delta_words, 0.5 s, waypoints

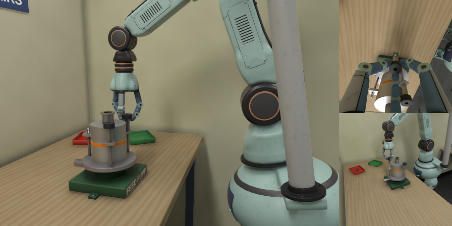R -144 192 850, 0 100 0, 81 0 -59, 22, tips 0 -19 146, 16 9 146, -17 10 146. Base. Camera 356, 0 20 98, 100 0 0

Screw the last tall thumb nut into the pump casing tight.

R left 54 up 71 near 67 ccw 20 close 15t500516492i480489489m520488488 B500500500
